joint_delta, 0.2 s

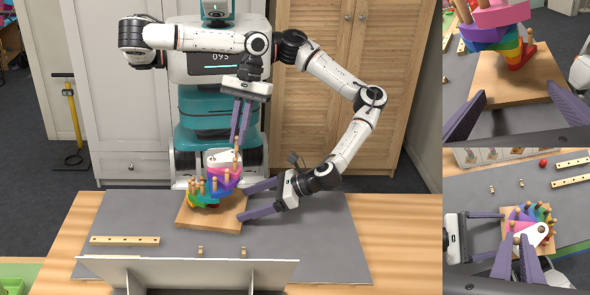R joints 118 1 -96 96 -77 95 -58, 398 22 1055, 26 -20 -94, -50 -87 5, 12. L joints 64 43 -90 84 -41 57 -94, 419 43 845, -24 -84 -50, -96 27 0, 108. Torso joints 360. Base. Camera 1426 -102 1681, -84 7 -53, 9 100 -1

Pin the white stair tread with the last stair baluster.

R494498495497498498498488 L501499498499497500502500 B500500500
